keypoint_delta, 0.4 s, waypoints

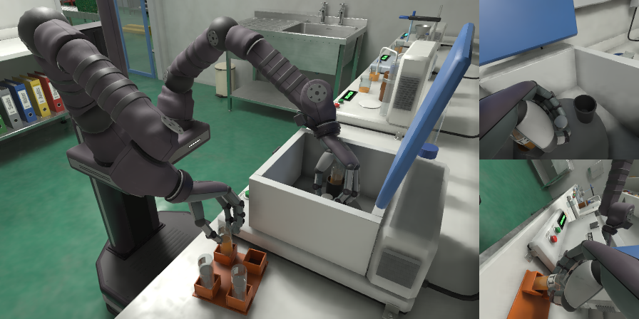R -41 511 514, 39 89 -23, 59 -5 80, 22, tips 15 24 139, 21 62 140, 4 61 140, -12 56 136, -27 59 121. L 202 495 609, -25 91 -31, -75 2 66, 21, tips 16 -24 139, 21 -60 140, 4 -61 140, -12 -58 136, -27 -61 121. Camera 591, -1 53 85, 100 1 0

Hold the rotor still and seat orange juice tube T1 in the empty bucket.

R500500500509499512492500488t501516496i499489497m500494498r500500500l500499500 L501499500512500489489501509t501483496i499508498m500506498r500502500l500502500
